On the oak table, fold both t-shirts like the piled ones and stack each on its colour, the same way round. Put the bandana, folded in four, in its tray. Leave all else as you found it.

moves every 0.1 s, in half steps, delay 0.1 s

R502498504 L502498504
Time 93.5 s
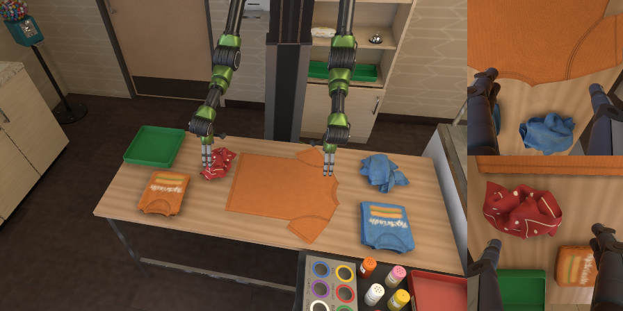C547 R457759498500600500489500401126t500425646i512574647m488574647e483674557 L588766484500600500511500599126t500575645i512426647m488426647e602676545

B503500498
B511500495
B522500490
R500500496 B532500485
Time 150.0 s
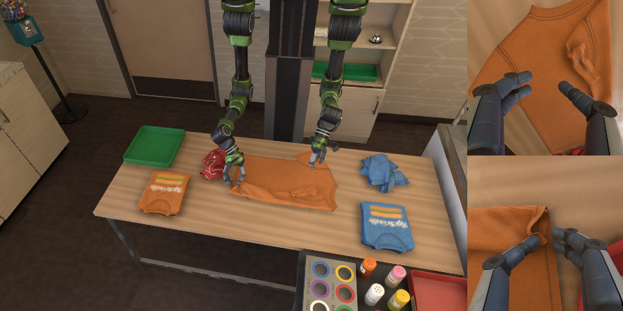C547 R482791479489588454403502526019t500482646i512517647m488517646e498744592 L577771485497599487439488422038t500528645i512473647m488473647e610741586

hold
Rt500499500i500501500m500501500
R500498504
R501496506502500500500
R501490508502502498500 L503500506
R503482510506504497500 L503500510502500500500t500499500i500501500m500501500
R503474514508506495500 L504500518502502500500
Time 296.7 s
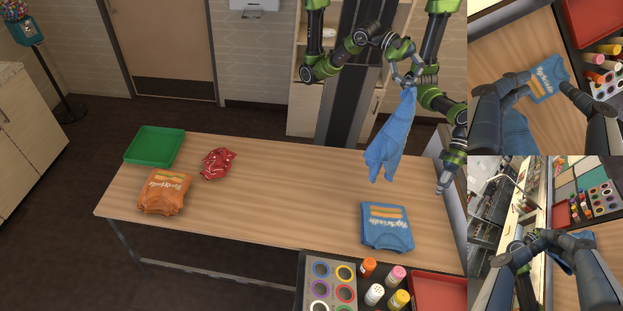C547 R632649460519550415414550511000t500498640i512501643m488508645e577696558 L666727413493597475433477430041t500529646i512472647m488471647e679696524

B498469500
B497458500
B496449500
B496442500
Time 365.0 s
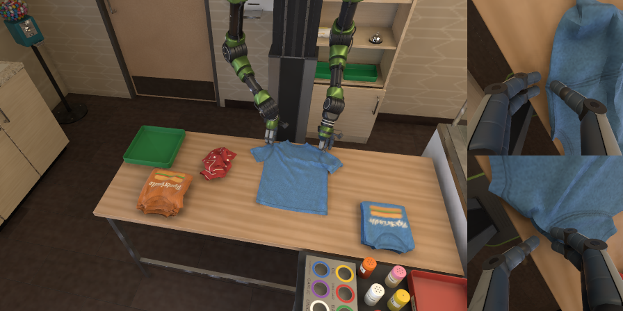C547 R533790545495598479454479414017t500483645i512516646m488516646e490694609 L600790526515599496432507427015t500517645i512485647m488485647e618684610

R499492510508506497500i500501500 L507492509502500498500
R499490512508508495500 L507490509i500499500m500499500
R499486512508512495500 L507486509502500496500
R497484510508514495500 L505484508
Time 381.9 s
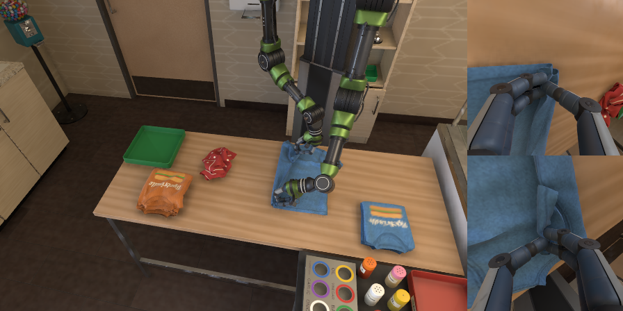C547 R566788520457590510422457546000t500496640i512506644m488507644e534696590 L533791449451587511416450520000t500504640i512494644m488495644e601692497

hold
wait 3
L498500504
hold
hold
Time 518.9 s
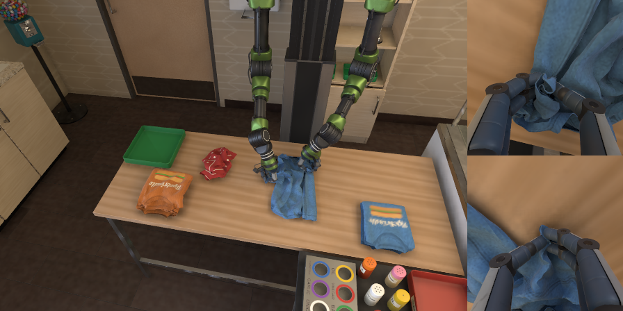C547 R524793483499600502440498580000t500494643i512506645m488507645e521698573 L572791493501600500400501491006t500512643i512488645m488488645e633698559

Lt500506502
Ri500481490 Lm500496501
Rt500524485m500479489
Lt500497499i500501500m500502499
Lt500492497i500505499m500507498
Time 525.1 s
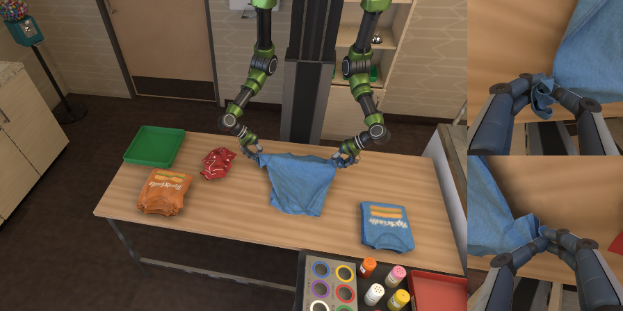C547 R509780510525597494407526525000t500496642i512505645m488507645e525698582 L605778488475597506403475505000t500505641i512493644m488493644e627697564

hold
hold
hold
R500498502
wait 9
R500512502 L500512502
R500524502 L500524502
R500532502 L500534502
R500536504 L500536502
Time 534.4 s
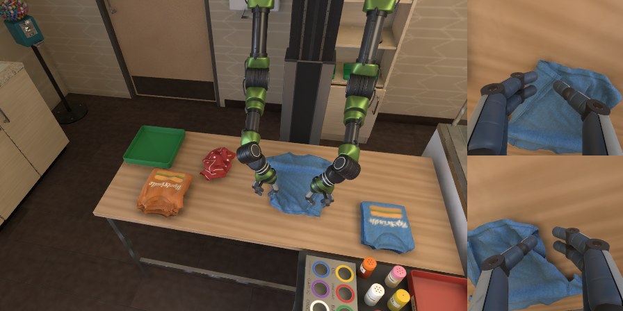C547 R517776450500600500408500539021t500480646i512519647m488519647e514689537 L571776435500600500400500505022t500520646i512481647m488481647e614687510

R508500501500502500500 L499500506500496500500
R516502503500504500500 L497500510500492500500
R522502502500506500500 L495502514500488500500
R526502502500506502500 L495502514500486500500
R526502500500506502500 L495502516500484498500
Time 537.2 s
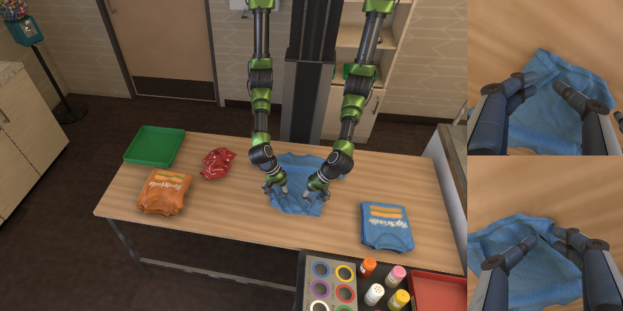C547 R527780450498600501412498547021t500480646i512519647m488519647e518692538 L569779440502600501401502485021t500519646i512481647m488482647e615692518

R500550502e500554498 L500550500e500554498
R500534502e500538498 L500534500e500538498
L500516502
hold
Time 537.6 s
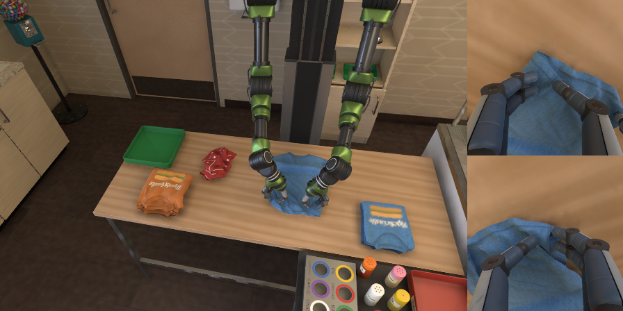C547 R527788450498600501412498547021t500480646i512519647m488519647e518700539 L569788440502600501401502485021t500519646i512481647m488482647e615701518

hold
hold
hold
hold
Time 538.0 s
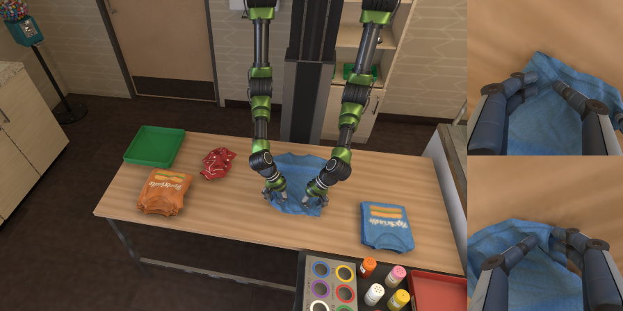C547 R527789450498600501412498547021t500480646i512519647m488519647e518701539 L569788440502600501401502485021t500519646i512481647m488482647e615702518

R502504500 L502506502
R502510502 L502512502498498498500
R502514502500502500500 L502514502
R502514502 L500514502
R500514502 L500512502
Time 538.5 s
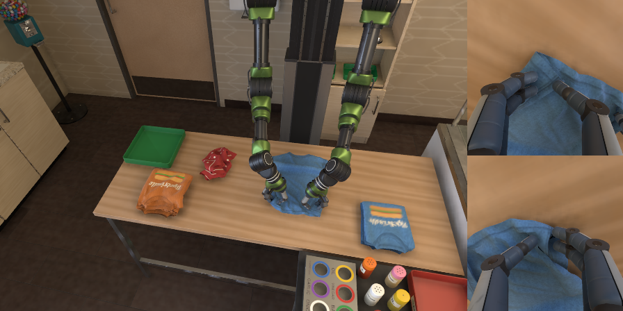C547 R528791450498600501412498547021t500480646i512519647m488519647e518701538 L569790440502600500401502484021t500519646i512481647m488482647e615702518

R500510500 L500510502
R500508500 L500508502
R500506502 L502506502
L502504502i500501500
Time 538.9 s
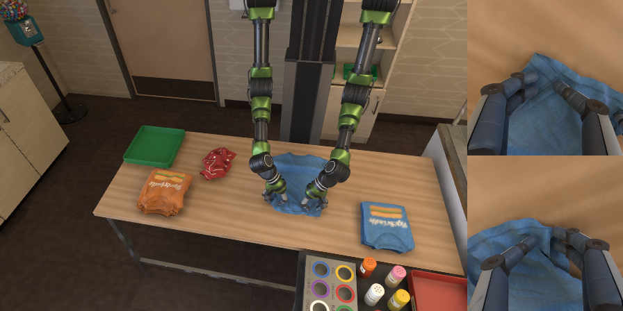C547 R528792450498600501412498547021t500480646i512519647m488519647e518700537 L569792440502600500401502484021t500519646i512481647m488482647e614701517

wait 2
L500500502
hold
Rt500499500 Li500500499
Rt500501500i500499500m500499500 Lt500499499i500501499m500501499
Rt500505498i500496499m500496499 Lt500494498i500505499m500505499
Rt500509497i500493498m500494498 Lt500489496i500509498m500508497
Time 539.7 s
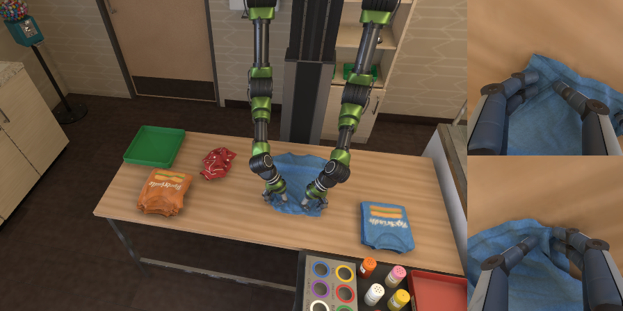C547 R528793450499600501412498547020t500481646i512518647m488518647e518700537 L569792440502600500401502484019t500519645i512482646m488483646e614701517

Rt500510496i500492497m500492497 L500500502t500485494i500512496m500512496
Rt500509497i500493498m500493498 Lt500484493i500514495m500513495
Rt500512495i500490497m500490497 Lt500488495m500510497
Rt500513494i500490496m500489496 Lt500492497i500507498m500508498
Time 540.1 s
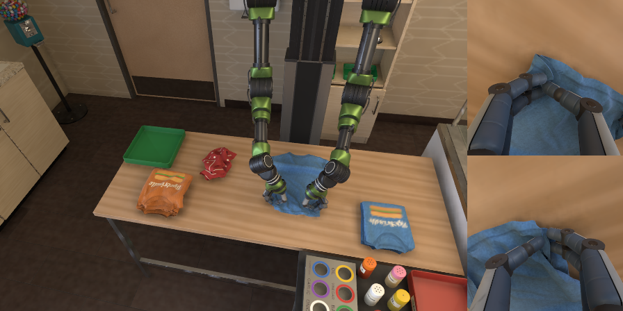C547 R528793450498600501412498547002t500492642i512510644m488511644e518700537 L569793440502600500401502484000t500503639i512495643m488494643e614701517

Rt500515493i500488495m500486495 Lt500495498m500506498
Rt500516492i500486494m500485494 Lt500492497i500508497m500508497
Rt500518490i500484493m500484493
Rt500519489i500483492m500483492 Lt500489494i500510495m500510495
Rt500520488i500482491m500482491 Lt500483489i500515492m500515492
Lt500482489i500516492m500516492
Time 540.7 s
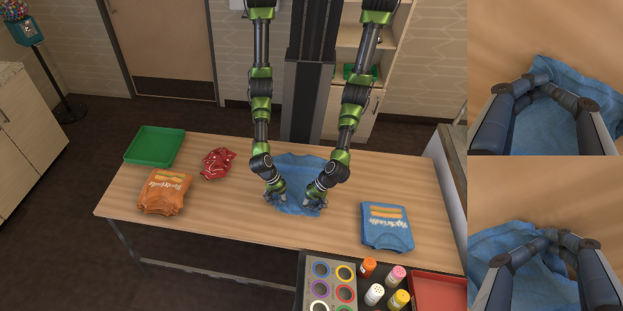C547 R528793450498600501412498547000t500496641i512506644m488507644e518700537 L569793440502600500401502484000t500501640i512496643m488496643e614701517

Rm500481491
Li500515492m500516492
Rt500521487 Li500516492
Lt500483489
Lm500516491
Lm500517491
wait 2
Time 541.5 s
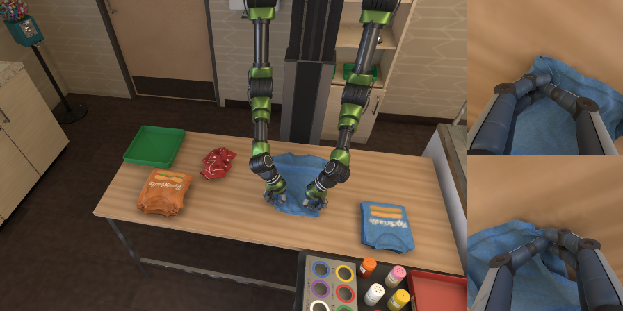C547 R528793450498600501412498547000t500496641i512506644m488507644e518700537 L569793440502600500401502484000t500500639i512499643m488497643e614701517

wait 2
R500492500498500500500 L502492502500502502500
R498486500 L502484500498502502500
R496480500496498498500 L504480498
R494478499 L504478498496502502500i500515491
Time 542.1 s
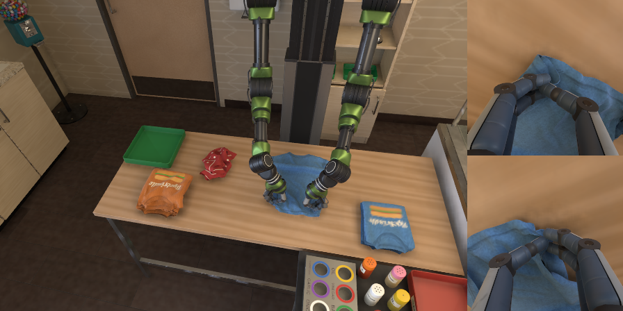C547 R527791450499600500412499547000t500496641i512506644m488507644e518701538 L569791440502600499401501485000t500500639i512499643m488498643e615702517

R494478499496498498500 L504476498
R496476498 L504476498496504502500t500483489
R496478498496498500500 L504476496
R496478498 L504478496
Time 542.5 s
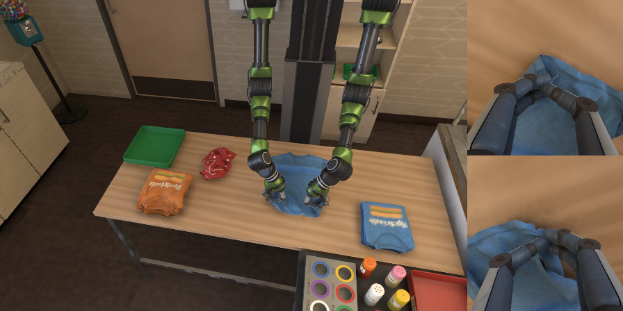C547 R527788450499600499411500546000t500496641i512506644m488507644e518701539 L569788439501600498401500486000t500500639i512499643m488498643e616702519

R494478499 L504478496498502502500
R494478499498500500500 L504478498498502502500
R496482500
R498490500498500500500 L502490500498502500500
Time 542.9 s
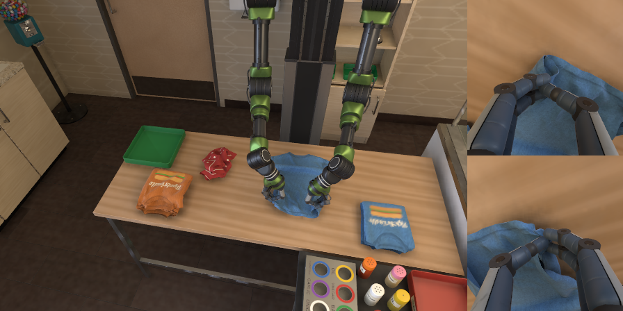C547 R526785449499600497411501546000t500496641i512506644m488507644e518702541 L570784438499600497401499487000t500500639i512499643m488498643e617703520

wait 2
R500498502
hold
L502496502
R496494500498498498500 L506492497498502502500
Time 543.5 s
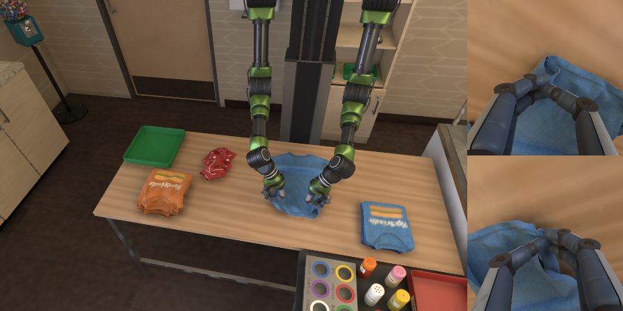C547 R526785449499600496411501546000t500496641i512506644m488507644e518702541 L570784438500600496401499488000t500500639i512499643m488498643e617703520

R490490497496498498500 L511488493499504506500
R486488495 L513486489497504508500
R483488493496498498500 L515484487497504508500
R485488493496498496500 L515486487497506508500
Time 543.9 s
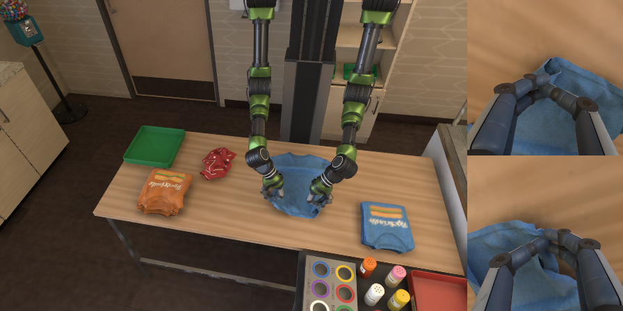C547 R524784448500600495411502545000t500496641i512506644m488507644e517702541 L571783437497600495401497489000t500500639i512499643m488498643e617703520

R485490491494498497500 L515488487497506508500
R485492491494498497500 L515490485497506508500
R483492491494498497500 L515490487497506508500
R485494493 L515492487499506508500
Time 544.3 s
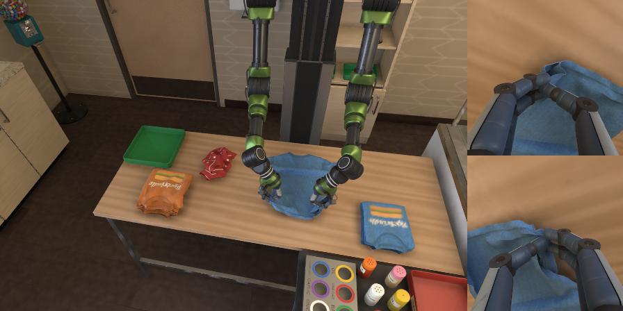C547 R522782447502600492410505544000t500496641i512506644m488507644e516702541 L574781434492599494401491493000t500500639i512499643m488498643e619703519

R485494493496498496500 L513494487499504510500
R485496491496498496500 L513496487499504510500
R485498491494498497500 L511496487497504510500
R485498491494498497500 L511498487497506508500
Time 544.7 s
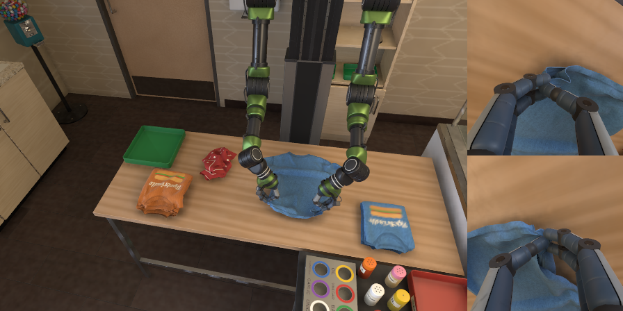C547 R519782445504599489410508543000t500496641i512506644m488507644e515702540 L576780432486599493401486495000t500500639i512499643m488498643e620702517

R487500491494496497500 L511498487497506508500
R487502491496496496500 L511500487497506508500
R487506491496496496500 L511504487497504510500
R487506491495496494500 L511508487499504510500
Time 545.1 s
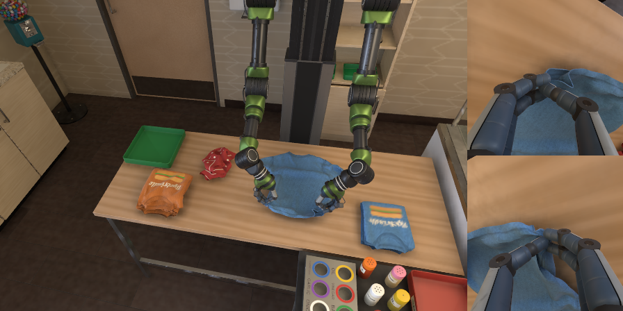C547 R517782443506599487409511541000t500496641i512506644m488507644e513701538 L577780429482598492402481499000t500500639i512499643m488498643e621701514

R487508491495498494500 L509510487499504510500
R487510491495498494500i500482491 L509510487499506510500
R487512493495498494500 L509510489497504508500
R492508495496498496500 Lt500483489
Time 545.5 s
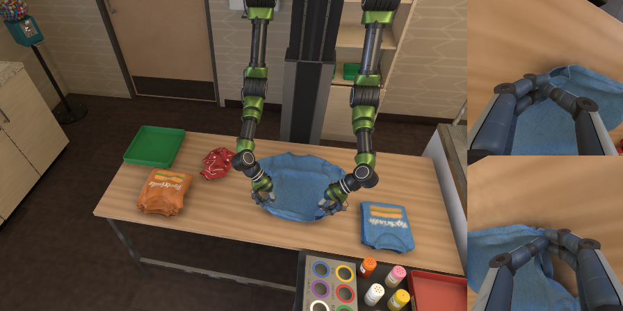C547 R515784441509598485409515539000t500496641i512506644m488507644e512699535 L578782427476597492403476501000t500499639i512499643m488499643e622699510

L504502498498502504500
hold
L500500502
R500498502
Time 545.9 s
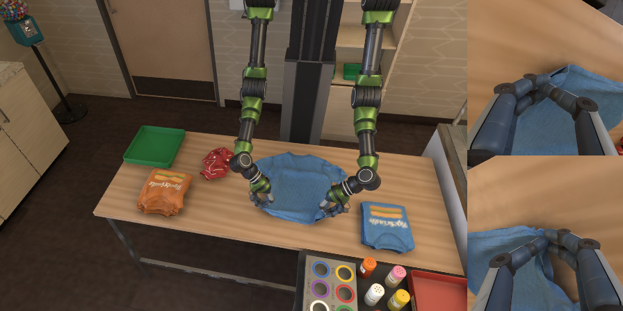C547 R514785441510598483409516538000t500496641i512506644m488507644e511699535 L579783426474596491404474503000t500499639i512499643m488499643e622698509

hold
hold
Lt500507507i500498504m500498504
Li500497504m500497504 B506500500
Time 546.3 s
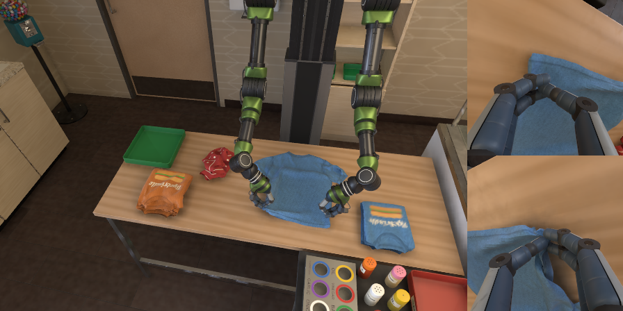C547 R514785441510598483409516538000t500496641i512506644m488507644e511699535 L579783426473596492404474503000t500499639i512499643m488499643e622698509

Lt500505505 B515500500
Lt500494497i500508496m500508496 B520500500
Lt500499499i500504498m500504498 B498500500
Lt500503501i500501499m500501499
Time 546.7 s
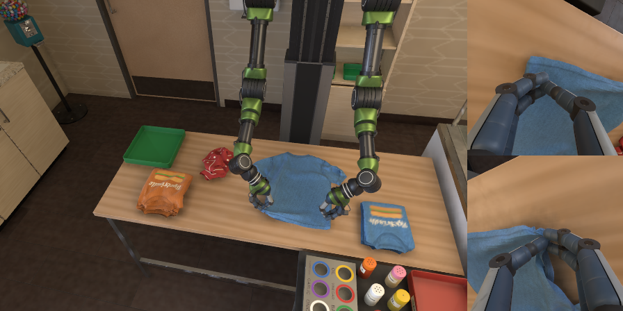C547 R513785435510598483409516538000t500496641i512506644m488507644e510698530 L578783420473596492404474503000t500501643i512497646m488497646e621698504

Lt500503501
hold
Lt500501501
L497508488
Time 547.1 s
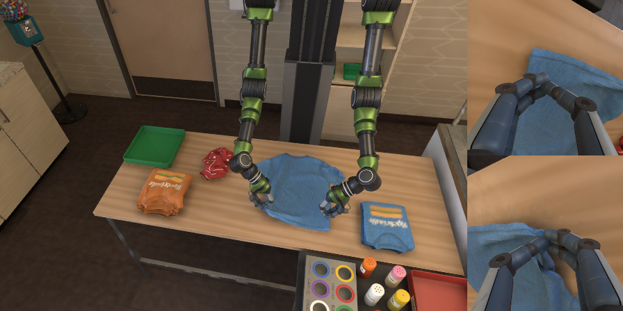C547 R514783440510598482409516538000t500496641i512506644m488507644e511699534 L579782425473596491404473503000t500503643i512497646m488497646e622699507

hold
hold
Lt500502501i500501500
Li500500499m500501500
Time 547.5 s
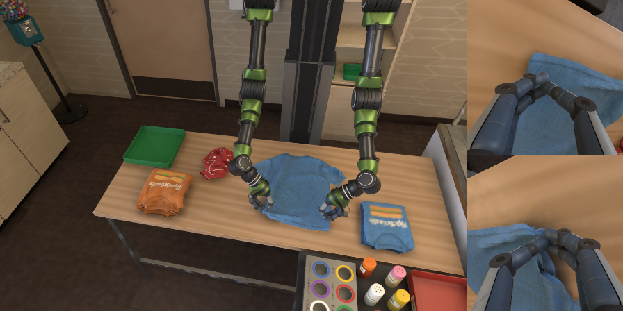C547 R514785437510598484409516538000t500496641i512506644m488507644e510698532 L578784423474596492404474503000t500502644i512496646m488496646e622698506

R501494506 L501494506i500500499m500500499
R500498500 L500498500t500503501m500500499
Lt500503500
hold
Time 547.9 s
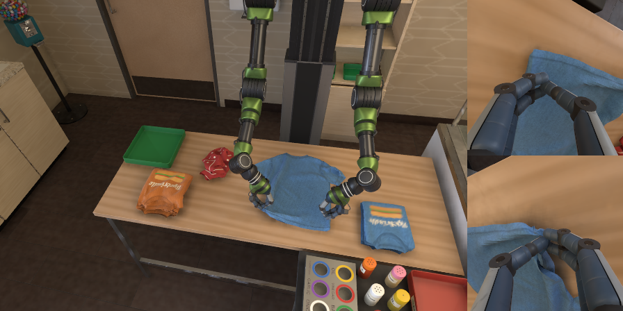C547 R514784439510598483409516538000t500496641i512506644m488507644e510698532 L578783424473596491404474503000t500502643i512496646m488496646e622698506

hold
hold
R501504506
R501512506500498502500 L502496504500500498500t500504502i500498501m500498501
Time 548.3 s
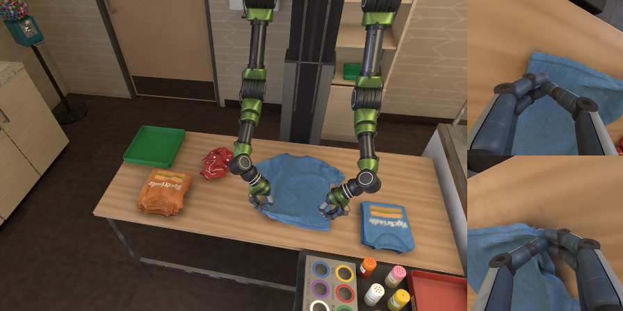C547 R514784438510598483409516538000t500496641i512506644m488507644e510699532 L578783423473596491404474503000t500503643i512496645m488496646e622698506

R498520504 Lt500508502i500494501m500494501
R498522500500496504500 L502498500500500496500t500512502i500490501m500490501
R498520502 Lt500510502i500491501m500491501
R498518502500496504500 L500496502498502496500t500507501i500493501m500493501
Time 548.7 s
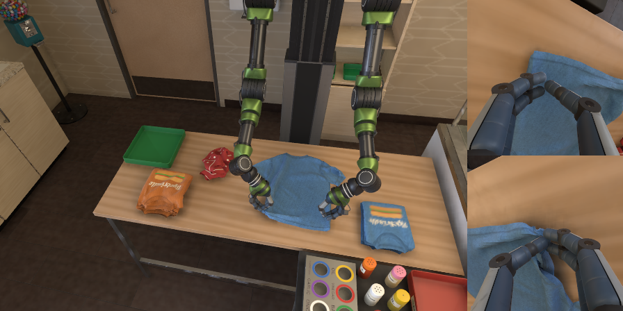C547 R513788438509598483408515537000t500496641i512506644m488507644e510697530 L579783423475596491403475503005t500512644i512490646m488490646e622698506

R498516504 Lt500503500i500497500m500497500
R498512504500498504500 L500494504498502496500t500502500i500498500m500498500
R498508504500498504500
R498506502 L502496502500500496500i500499500m500499500
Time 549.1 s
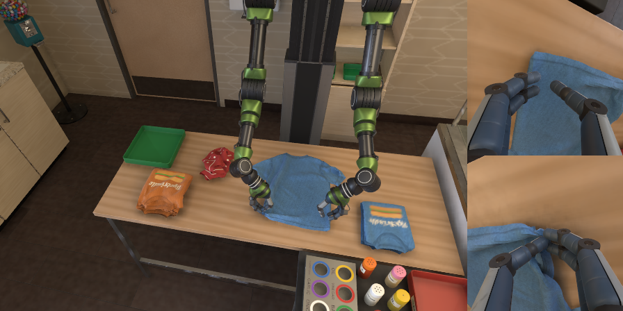C547 R513790438508598484408513536000t500496641i512506644m488507644e510696528 L579782423476597491403477504014t500516645i512485647m488485647e621699507

R496504502500498502500 L500496502500500496500
R496502502500496502500 L500496502500502496500t500501501i500499500m500499500
R496498502t500514493i500488495m500487494 L500494502498502496500
R496498504500498502500t500499501i500501500m500500499 L500494502498502496500t500501500
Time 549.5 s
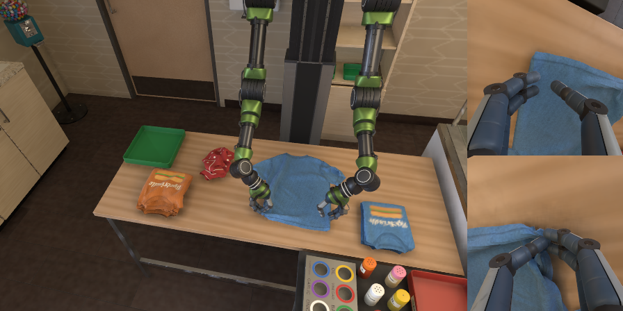C547 R513791438507599484407512535000t500496641i512506644m488507644e509696527 L579782423478597491402478504015t500517645i512484647m488484647e621699507

R496496504500498502500t500489504i500509502m500508502 L500494502
R494498505500498504500t500487504i500510502m500509502 L500494502500500496500
R494498503t500485503i500512502m500512502 L500494502500500496500
R494498503500498504500t500493501i500506501m500506501 L500494502499502494500
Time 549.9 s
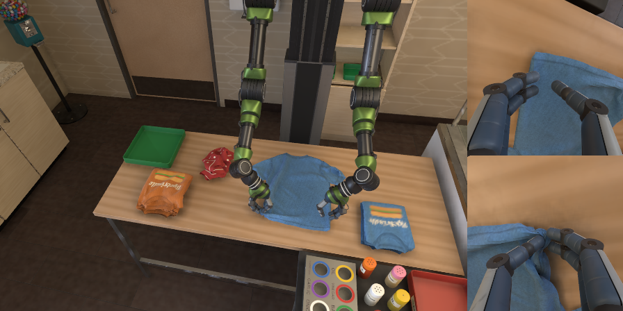C547 R512791439506599484406511534008t500487644i512512646m488512646e509696527 L579782423480597490402480505017t500518645i512484647m488484647e621699508

R492498501t500495500i500505500m500505500 L500494502
R492498501500496504500t500498500i500502500m500502500 L500492502497502494500
R488496501501496506500t500499500
R484496499501496508500 L500492502498502496500
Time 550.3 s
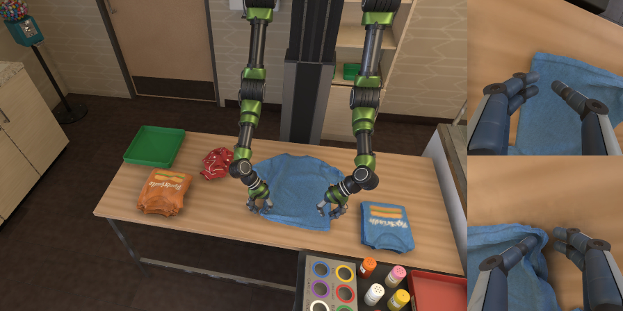C547 R511791439504599485406509532024t500479645i512520646m488520647e509695527 L579781423483598490402483506017t500518645i512484647m488484647e621699508

R478496498501496508500 L500492502499502494500
R474494496501496510500 L500492502499502494500
R474494496503498510500 L498492504499502494500
R472494498503498508500 L498492504499502494500
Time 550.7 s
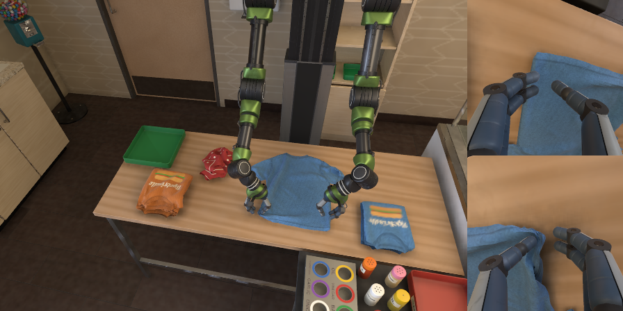C547 R507791438500599485405504530024t500479645i512520646m488520647e508694525 L579780423486598489401486507017t500518645i512484647m488484647e620700509

R474492502501498506500 L499492506499502494500
R477488508500496504500 L498490504499502494500
R479484514 L501490506499502494500
R481478518502496500500m500499500 L501488506499502494500
